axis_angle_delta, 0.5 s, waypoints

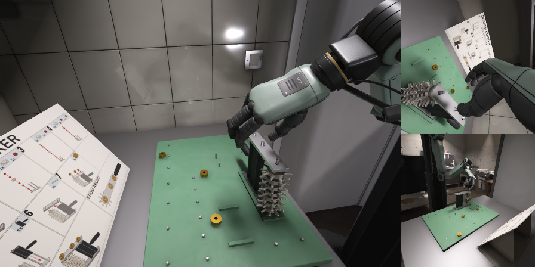R 509 109 217, 13 -51 -85, 98 18 4, 63, tips 19 17 149, 30 99 150, 8 99 150, -13 49 80. Base. Camera 631 481 422, 2 -89 -46, -100 0 -4

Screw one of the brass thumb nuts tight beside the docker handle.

position: 3.1 2.1 -1.4; rotation: 0.87 0.29 0.40 7.0; gripper: 4.3; thumb: 0.1 1.1 -0.1; index: 0.0 -1.3 -0.1; middle: 0.0 -1.2 -0.1; ring: 0.0 0.0 -0.1
base: 0.0 0.0 0.0
